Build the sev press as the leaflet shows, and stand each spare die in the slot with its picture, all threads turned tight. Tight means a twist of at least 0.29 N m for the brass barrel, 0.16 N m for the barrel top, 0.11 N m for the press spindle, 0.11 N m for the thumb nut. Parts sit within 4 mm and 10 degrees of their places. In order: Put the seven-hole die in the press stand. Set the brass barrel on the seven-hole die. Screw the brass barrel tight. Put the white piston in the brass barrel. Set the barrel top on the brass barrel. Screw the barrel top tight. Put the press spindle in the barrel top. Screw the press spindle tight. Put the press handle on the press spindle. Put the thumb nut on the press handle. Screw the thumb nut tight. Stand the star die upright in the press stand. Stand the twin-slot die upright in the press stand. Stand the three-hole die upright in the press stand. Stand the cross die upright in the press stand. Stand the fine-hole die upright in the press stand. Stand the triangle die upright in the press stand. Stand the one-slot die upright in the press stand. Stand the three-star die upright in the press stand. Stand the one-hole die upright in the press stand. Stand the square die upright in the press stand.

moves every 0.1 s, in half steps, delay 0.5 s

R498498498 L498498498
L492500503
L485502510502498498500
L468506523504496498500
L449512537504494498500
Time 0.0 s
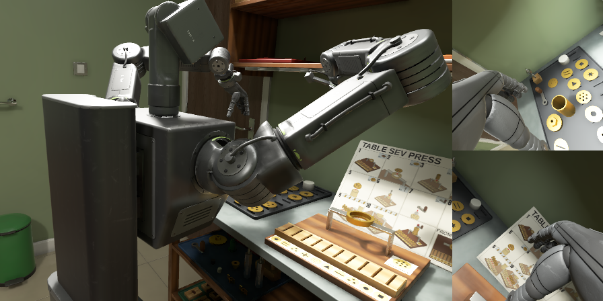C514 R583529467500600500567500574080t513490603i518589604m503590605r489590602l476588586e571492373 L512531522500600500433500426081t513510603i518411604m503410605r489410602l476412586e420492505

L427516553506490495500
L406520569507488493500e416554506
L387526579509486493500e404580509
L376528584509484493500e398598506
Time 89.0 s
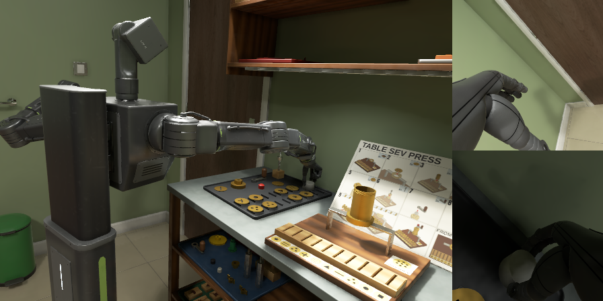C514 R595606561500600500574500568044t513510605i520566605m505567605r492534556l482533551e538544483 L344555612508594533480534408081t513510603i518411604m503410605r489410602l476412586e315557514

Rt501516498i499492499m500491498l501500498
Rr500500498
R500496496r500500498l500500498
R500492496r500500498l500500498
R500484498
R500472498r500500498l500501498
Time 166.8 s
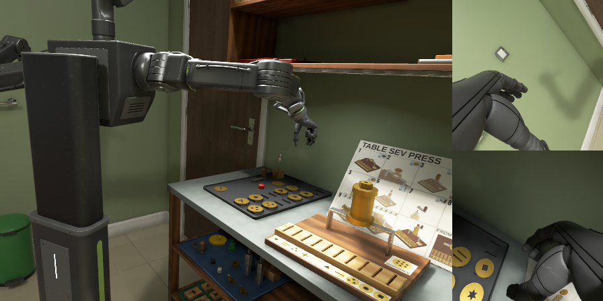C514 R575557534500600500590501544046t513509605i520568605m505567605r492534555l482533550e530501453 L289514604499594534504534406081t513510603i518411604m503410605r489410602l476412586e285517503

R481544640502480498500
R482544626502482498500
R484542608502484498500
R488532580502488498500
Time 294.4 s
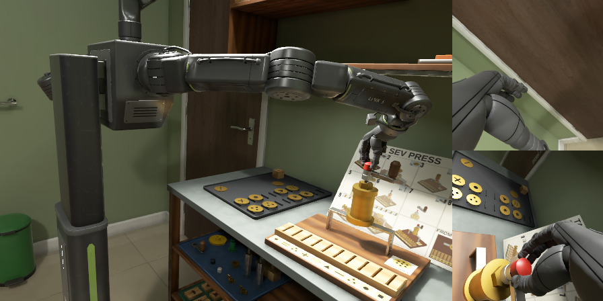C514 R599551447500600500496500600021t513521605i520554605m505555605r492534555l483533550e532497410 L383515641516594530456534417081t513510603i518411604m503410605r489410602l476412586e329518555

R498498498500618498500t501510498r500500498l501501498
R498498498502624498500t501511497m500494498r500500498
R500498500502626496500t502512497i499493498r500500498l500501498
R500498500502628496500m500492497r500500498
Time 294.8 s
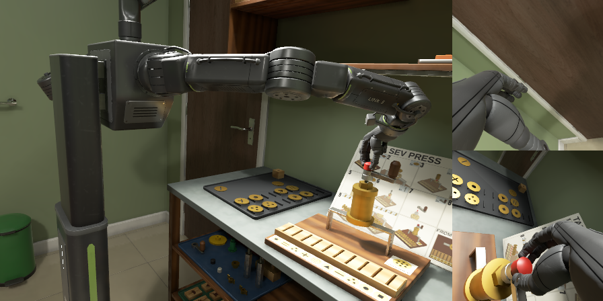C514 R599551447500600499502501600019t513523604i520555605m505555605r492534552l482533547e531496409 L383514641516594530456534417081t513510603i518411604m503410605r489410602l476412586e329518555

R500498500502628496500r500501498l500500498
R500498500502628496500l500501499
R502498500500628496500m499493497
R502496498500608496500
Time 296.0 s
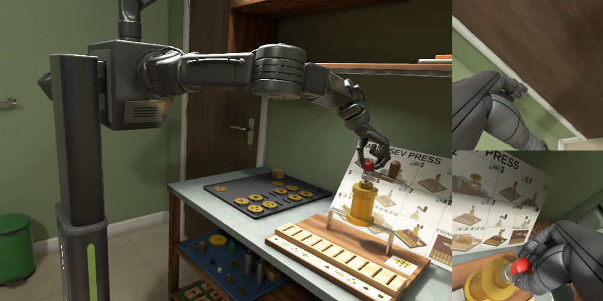C514 R600551447500600500598500479019t512523605i520554605m505555605r492536547l482535543e524496397 L383515641516594530456534417081t513510603i518411604m503410605r489410602l476412586e329518555

R498498498500460502500t500499500i500501500m500501500
R496498498500420502500t500499500i500501500
R496498498500390502500t500498500i500502500m500502500
R496498496502378500500t500498500i500503500m500502500
R498498496502374500500t500496500i500505500m500505500r500499501l500499501
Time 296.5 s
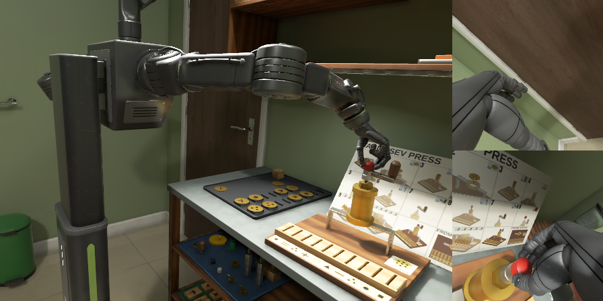C514 R600551447500600499598500478019t513522605i520554605m505555605r492536547l482535543e524496398 L383514641516594530456534417081t513510603i518411604m503410605r489410602l476412586e329518555

R500498498504372498500r500498503l500500502
R500498500504372500500i500503500r500499505l500498504e527488534
R500496500504372500500i500502500r500499504l500499502
R500496500504372500500m501501500l501498503
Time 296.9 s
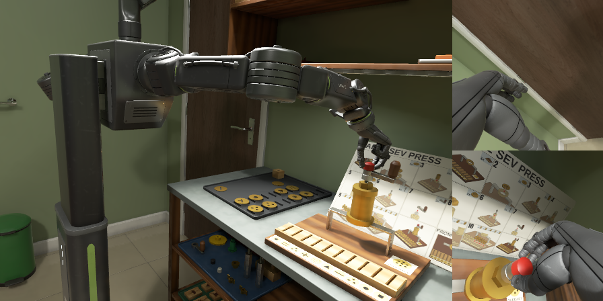C514 R599551447498600499598502522024t513520605i520556605m505557606r492536547l482535543e521498394 L383514641516594530456534417081t513510603i518411604m503410605r489410602l476412586e329518555

R500496502504378498500r500500502
R498496504506412497500r500500502l501499502e548500582
R496496504504450498500
Rr500500502l500500501
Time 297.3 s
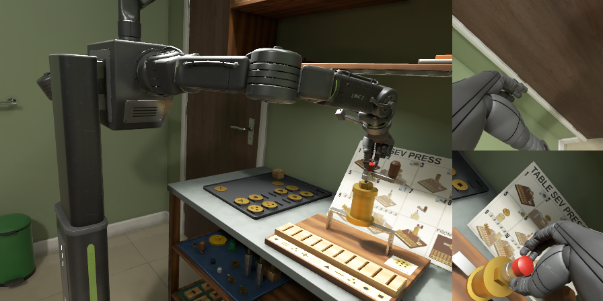C514 R599551446498600498558503581031t513517605i520561605m505561606r492534551l482534546e521498394 L383514641516594530457534417081t513510603i518411604m503410605r489410602l476412586e329518555

Rl500500501
hold
hold
R500500500t500506500i500495500m500494500l500501501
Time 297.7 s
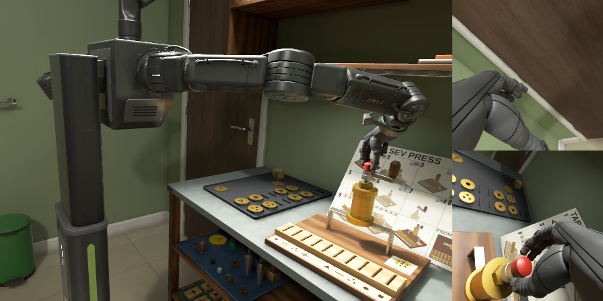C514 R599551447500600500500500600032t513517605i520562605m506562606r492534554l482532548e530497407 L383514641516594530456534417081t513510603i518411604m503410605r489410602l476412586e329517555

hold
Rt500506500i500495500m500494500
Rt500501500i500495500m500494500
Ri500495500m500494500
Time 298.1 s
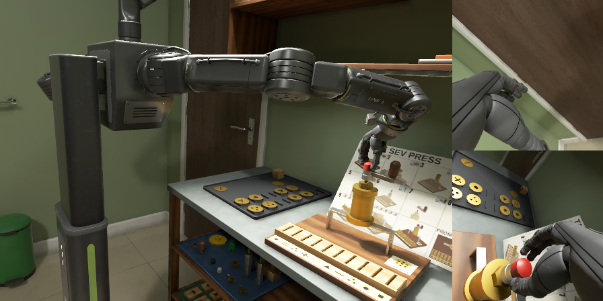C514 R599551447500600500496500600032t513517605i520562605m506562606r492534555l482532549e532497410 L383514641516594530456534417081t513510603i518411604m503410605r489410602l476412586e329518555

Ri500495500m500499499
Rt500504499i500499500m500497499
Rt501510498i499498499m499496498l500500499
Rt501515496i499496498m499493497r500500498l500500498
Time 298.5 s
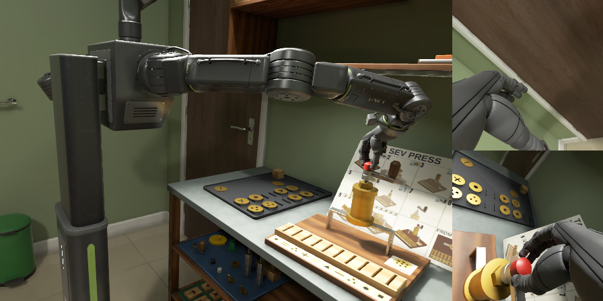C514 R599551447500600500496500600022t513521605i520556605m506556606r492534555l482533550e532497410 L383514641516594530456534417081t513510603i518411604m503410605r489410602l476412586e329518555

Rt501516496i499494498m499492497
R498498498500522500500r500500497l501500498
R500498498498562500500i499494498m500491497l501500498
R500498498498598500500r500500498
R498498498500618500500r500500498l500500498
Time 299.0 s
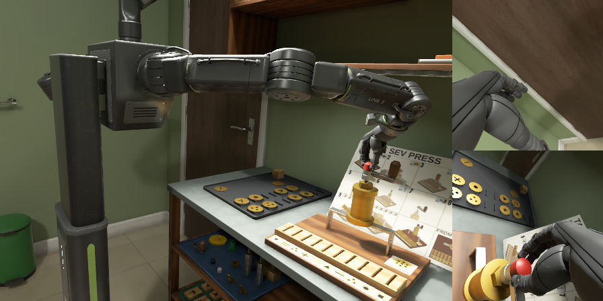C514 R599551447500600500496500600020t513521605i520553606m506554606r492534555l482533550e532497410 L383514641516594530456534417081t513510603i518411604m503410605r489410602l476412586e329518555

R498498498502626498500
R500498500502626496500r500500498l500500498
R500498500502628496500
R500496500502628496500t500513496r500500498l500500498
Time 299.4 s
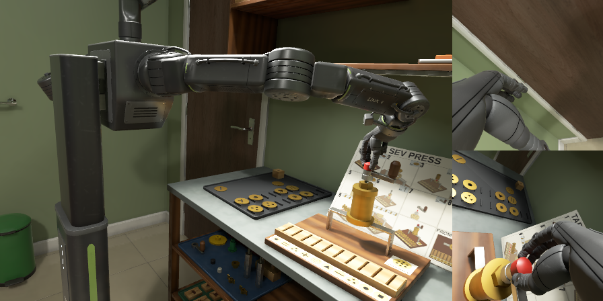C514 R599551447500600499507501600018t513523605i520553605m505554606r492534552l483533548e530497406 L383514641516594530456534417081t513510603i518411604m503410605r489410602l476412586e329518555

R500496498502628496500e509490511
R500496498500628496500
R500496498500608496500r499501499l500501499
R500496498500568496500
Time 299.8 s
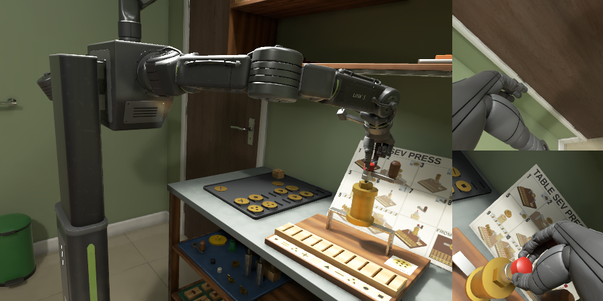C514 R600551447498600498569503572018t513523605i520553605m505554606r492534550l482533545e521498394 L383514641516594530456534417081t513510603i518411604m503410605r489410602l476412586e329518555

hold
hold
hold
R498496498498502500500t500515496m500492497r500501499l500501500
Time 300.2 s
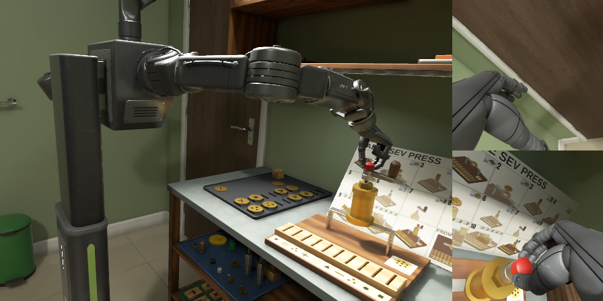C514 R600551447498600500600502508018t513523605i520553605m505554606r492534548l482533544e521497394 L383514641516594530456534417081t513510603i518411604m503410605r489410602l476412586e329518555

hold
hold
hold
hold
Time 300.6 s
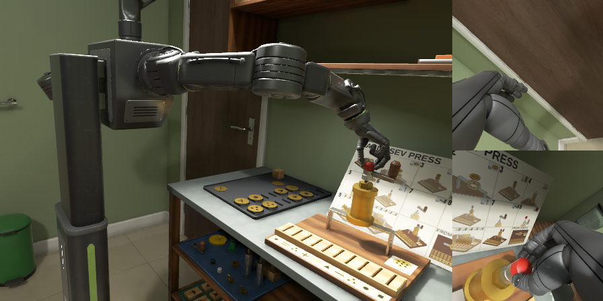C514 R600551447500600500598500478018t513522605i520553605m505554606r491534548l482534543e524496397 L383514641516594530456534417081t513510603i518411604m503410605r489410602l476412586e329518555

hold
hold
R498494498
hold
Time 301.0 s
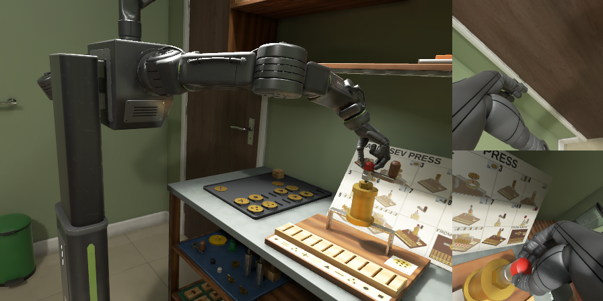C514 R600551447500600499597500478018t512522605i520553605m506554606r492535547l482535543e524496398 L383514641516594530456534417081t513510603i518411604m503410605r489410602l476412586e329518555

hold
Rt500508498i500497499m500496498
R498494498502494500500t500501500i499500500m500499500
R498494498502458500500t500499500i500501500m500501500
R496496498500420502500t500499500i500502500m500502500
R496498498500390502500t500499500i500502500m500502500
R496498498500378500500t500498500i500503500m500503500
R498498498502374500500t500496500i500506500m500507499r500500502l500499502
R498498498504372498500t500497500i500506500m499507499r500499503
R500498498504372500500i500504500m499504499r500499506l501498505e527488532 Le500500502
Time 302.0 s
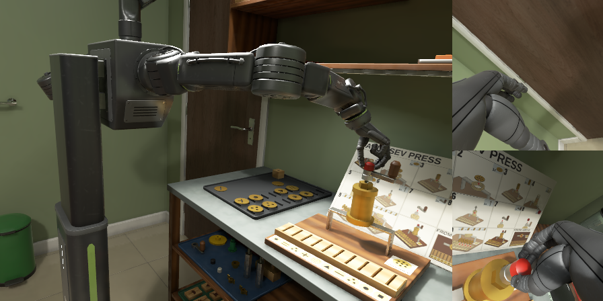C514 R600551447499600500599501489022t513520605i520554605m506555606r492535547l482535543e523496397 L383514641516594530456534417081t513510603i518411604m503410605r489410602l476412586e329518555

R500496500504372500500i500501500m499500500l500499503
R502494500504372498500m500499500l500500503
R500494502506378497500m500499500r500500502l500500501
R498496504506412499500t500501500r500500502l500500501
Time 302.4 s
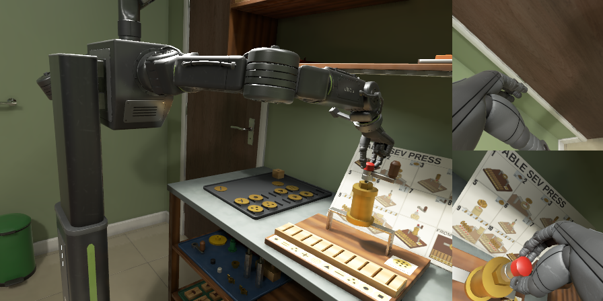C514 R599551446498600498584503555030t513517605i520560605m506561606r492535548l482535544e520498393 L383514641516594530456534417081t513510603i518411604m503410605r489410602l476412586e329518555

R496496504504450500500l500500501
hold
Rr500500501l501500501
hold
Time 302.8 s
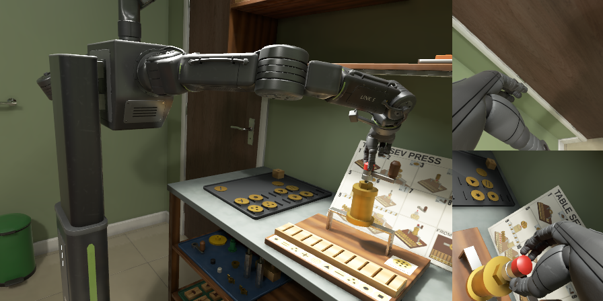C514 R599551446499600498526502597033t513516605i520562605m505562605r492534553l482533548e526496400 L383514641516594530456534417081t513510603i518411604m503410605r489410602l476412586e329518555

hold
hold
hold
R500502500
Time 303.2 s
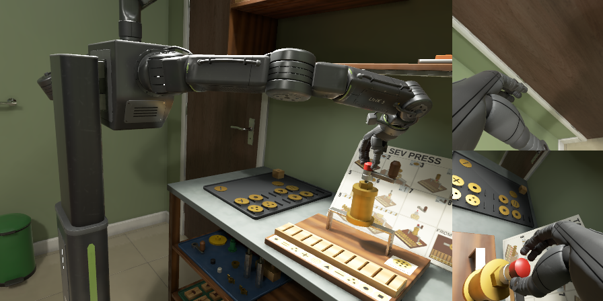C514 R599551447500600500496500600032t513517605i520562605m505562605r492534555l481533549e532497410 L383515641516594530456534417081t513510603i518411604m503410605r489410602l476412586e329518555

R500502498
hold
hold
hold
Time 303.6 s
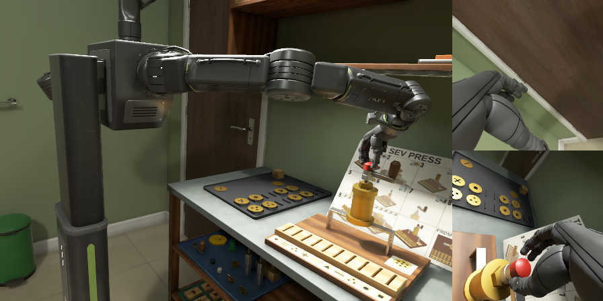C514 R599551447500600500496500600032t513517605i520562605m505562605r492534556l482533550e532497410 L383514641516594530456534417081t513510603i518411604m503410605r489410602l476412586e329518555

Rt500504499i500497500m500497500
Rt500506499i500495500m500495500
Rm500495500
Rt500504500i500495500m500495500
Rt500498500i500495500m500495500
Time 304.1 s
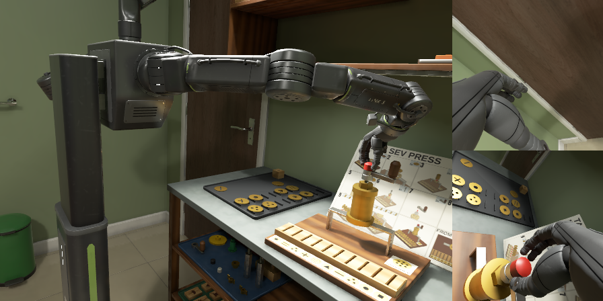C514 R600551447500600500496500600032t513517605i520562605m505562605r492534556l482533550e532497410 L383514641516594530456534417081t513510603i518411604m503410605r489410602l476412586e329518555

Ri500495500m500495500
Rt500503500i500499500m500499500
Rt500509499i499497499m500498499r500500499l500500499
Rt501514497i499495498m500496497r500500497l500500498
Rt501514496i499494498m500494497
